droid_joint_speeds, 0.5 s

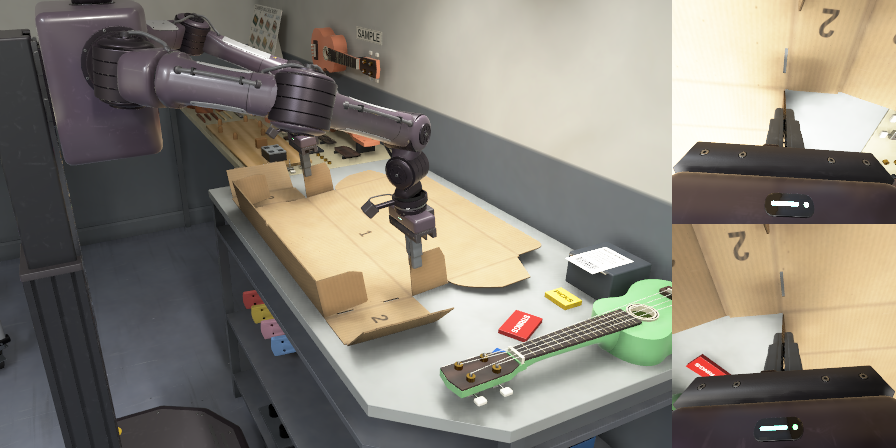R joints 83 44 -106 72 -63 -2 119, 576 -311 85, 12 -1 -99, 1 100 0, 2. L joints 85 42 -110 71 -61 0 120, 581 308 84, 12 1 -99, 1 100 1, 2. Torso joints 806. Base. Camera -23 -1274 683, 37 83 -41, 91 -41 -2

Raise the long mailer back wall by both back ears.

[-0.22, 0.70, -0.22, 1.01, 1.22, -0.90, -0.21, 1.00, -0.19, 0.70, -0.19, 0.99, 1.15, -0.93, -0.21, 1.00, 0.001, 0.000, 0.000, 0.000]
